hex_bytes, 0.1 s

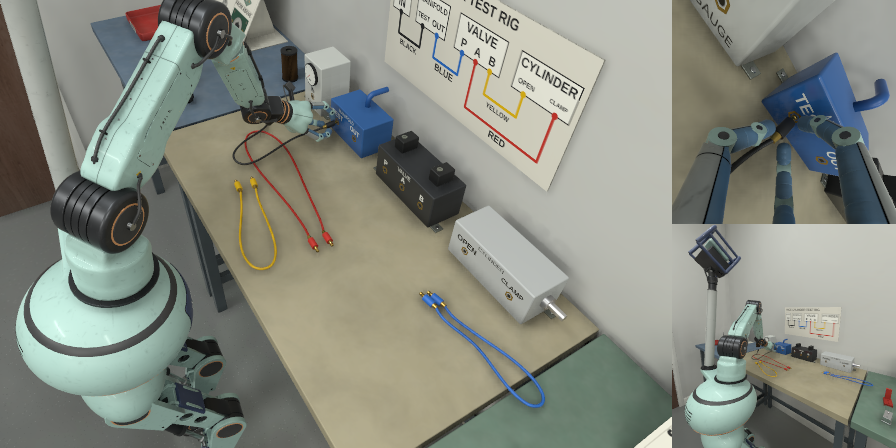R -8 875 1205, 70 55 46, 70 -39 -60, 28, tips 0 -20 146, 23 13 149, -18 10 146. Base. Camera 924, 2 73 68, 100 -2 0

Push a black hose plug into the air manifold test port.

7CD7E57E279B85E7F7DDA8008137FA7CE7DF7ED8207F37F4800800800
